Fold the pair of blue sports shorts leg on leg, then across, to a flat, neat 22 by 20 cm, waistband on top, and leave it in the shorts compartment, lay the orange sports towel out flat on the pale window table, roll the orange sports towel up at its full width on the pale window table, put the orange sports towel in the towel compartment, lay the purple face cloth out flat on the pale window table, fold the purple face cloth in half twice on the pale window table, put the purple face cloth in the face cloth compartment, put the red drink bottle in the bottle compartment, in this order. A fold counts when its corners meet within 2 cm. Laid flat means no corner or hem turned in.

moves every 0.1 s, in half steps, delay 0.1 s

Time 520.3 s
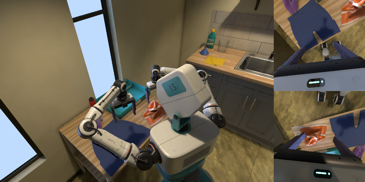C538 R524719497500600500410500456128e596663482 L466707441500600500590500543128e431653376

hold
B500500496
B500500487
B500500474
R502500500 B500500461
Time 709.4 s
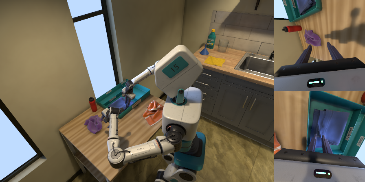C538 R459769544480596517427474563022e539681559 L422743463458582540560558444070e461697363

R509478506503474497500
R511484507503472497500
R511484507503470497500
R510484509503470497500
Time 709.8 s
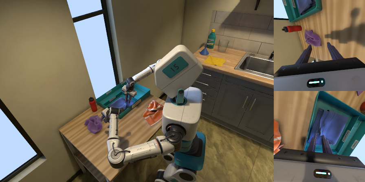C538 R461764545480597515416475548022e543679561 L422743463458582540560558444070e461697363

R510486509503470497500e521490509
R512488509503470497500
R512490509503470497500
R512490511502470499500
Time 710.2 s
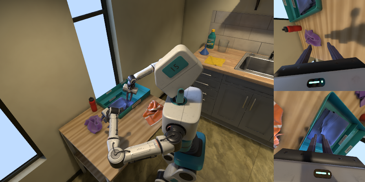C538 R464760547479597512407476527022e547677563 L422743463458582540560558444070e461697363

R512492511502472499500
R512494509503472497500
R510496509503470497500
R510498509503470497500
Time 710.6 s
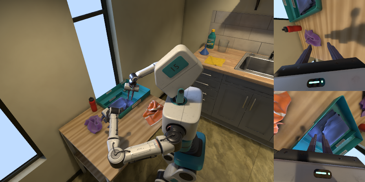C538 R466758549478597509403477504022e552678565 L422743463458582540560558444070e461697363

R510500509503470497503
R510500509504470499500
R510502509504472499505
R508502508504472499500
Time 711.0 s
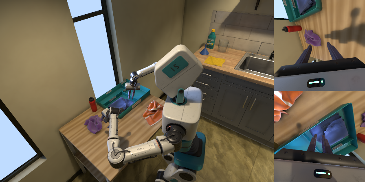C538 R469758551478597506404479481022e555679566 L422743463458582540560558444070e461697363

R508500508504470499500
R509498506504470499500
R510500509504472499504e512496503
R508500508504472499500
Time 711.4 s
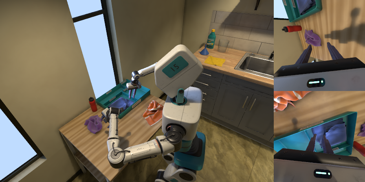C538 R471758552477597505411481459027e558680568 L422743463458582540560558444070e461697363

R509500506504470499500
R509500506504470499500
R508500508504470499504
R508500508504470499500
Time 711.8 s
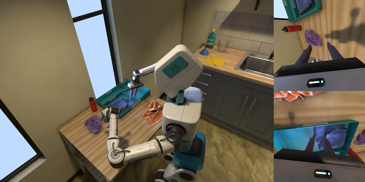C538 R473758554477597503423483439031e561680568 L422743463458582540560558444070e461697363

R508500508504474499500
R505500505502484499500
hold
hold
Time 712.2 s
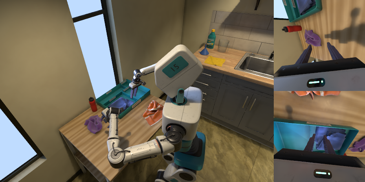C538 R474758556477597501435486425035e563681569 L422743463458582540560558444070e461697363

R492520500501502488503
R485538501500502475505
R484546500499500469500
R487546501498500473500
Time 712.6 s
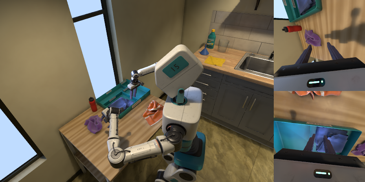C538 R473762556487599501434492425040e555682567 L422743463458582540560558444070e461697363

R494546501500500484500
R498548501
R498552501
R498550501e491514496
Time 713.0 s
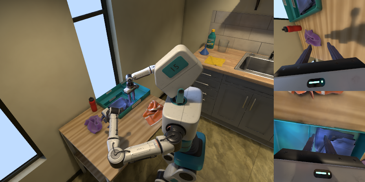C538 R471773556501600500434501425040e543686562 L422743463458582540560558444070e461697363

R500530502e495504497
Re498500500
hold
hold
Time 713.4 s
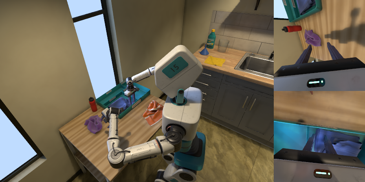C538 R471780556500600500434500425040e541688561 L422743463458582540560558444070e461697363

R499502498500500502490
R497502497500500502490
R498502500500500500490
R498500500
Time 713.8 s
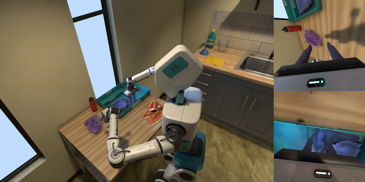C538 R470780556500600500434500425040e542688562 L422743463458582540560558444070e461697363

R500500500500500500490
R500500500500500500490
R500500500500500500494
hold
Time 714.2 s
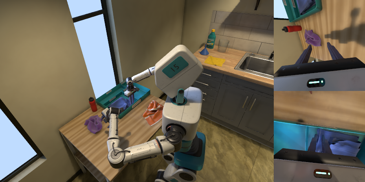C538 R470780556500600500434500425020e541688561 L422743463458582540560558444070e461697363

hold
hold
R500502500500500500497
hold
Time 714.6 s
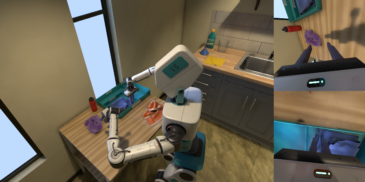C538 R470780556500600500434500425014e541688561 L422743463458582540560558444070e461697363

hold
R500502500500500500494
R500502500500500500494
hold
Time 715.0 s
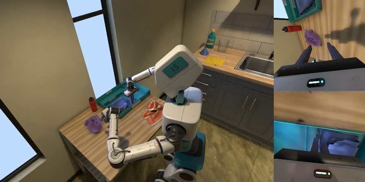C538 R470780556499600500434500425007e541688561 L422743463458582540560558444070e461697363

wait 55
R498494500
R497484497
R495480497
R492482498
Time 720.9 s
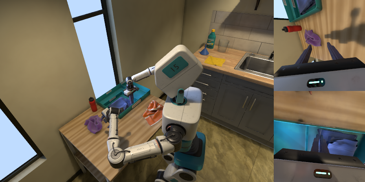C538 R470777555500600500434500425007e541687561 L422743463458582540560558444070e461697363

R492482498502500499500
R490482498503500497500
R488484497505500495500
R487484495508500494500
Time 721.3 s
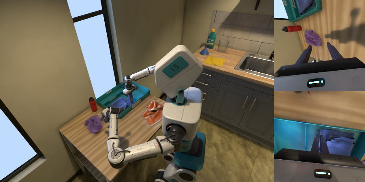C538 R468773555501600501434502425006e539686560 L422743463458582540560558444070e461697363

R484486496508500494500
R484488496505500495500
R491494496503500497500
hold
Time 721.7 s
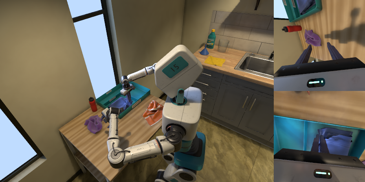C538 R465770554506600506434508426006e534684556 L422743463458582540560558444070e461697363

hold
hold
hold
R498496501498500501500 L527504525505504505508
R498494501495500503500 L556508552512510511515
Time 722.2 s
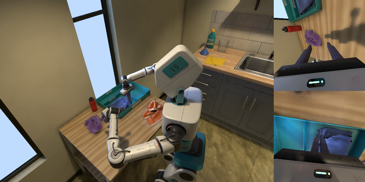C538 R464770554506600506434509425006e533684555 L423743464458581540559558445070e461697363

R498492500495500503500 L566510560513512513500
R496492499495500503500 L562510560514512511521
R496492499493500503500 L560512561514512511500
R498492501493500503500 L560512561514512511507
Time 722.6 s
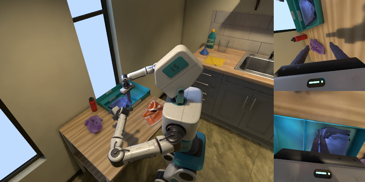C538 R464769554504600502434504425006e534684556 L437745477455572552549569446092e460701367

R498492501496500501500 L562512561514512511500
R496492499496500501500 L560512561514510511500
R496492499495500503500 L560512561514506511500e502530554
R498492501495500503500 L557512563512504509500
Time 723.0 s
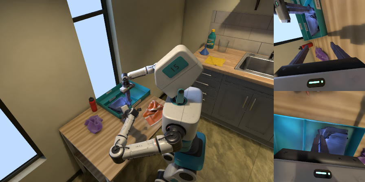C538 R463767554503600498434500425006e535684557 L450748491453562562538578450099e460709376

R498490501493500503500 L557514563510502509500
R496492499493500503500 L555516562510500509500
R496492499495500503500 L555516564510500509500
R496490501495502503500 L555516564511500507500
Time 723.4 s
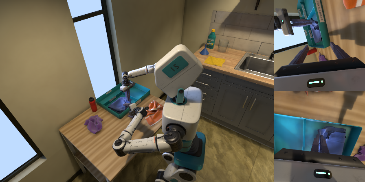C538 R462765554500600493434495425006e536684558 L463751505450554568532584457099e462716391

R496488501495502503500 L555516566511500507500
R496490501496500501500 L555516566510500509500e532528573
R496490501494500501500 L553518566510500509500e535524570
R496492499493500503500 L548518560511500507500
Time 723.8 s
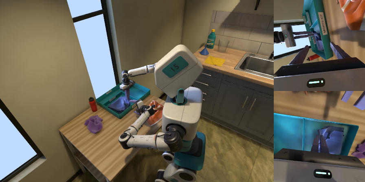C538 R461763554499599490433492426006e536684558 L475755520447545572527589464099e468724407

R498494501 L530510538
hold
L500500500500502500500
hold
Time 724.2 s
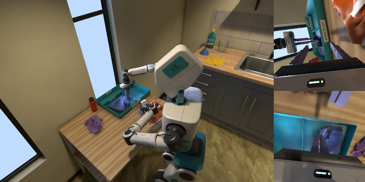C538 R461762554498599487434489426006e537685558 L480757527445541573525591467099e474727416

hold
R505506503499500504500
R509512504498500508500
R513514507496500509500
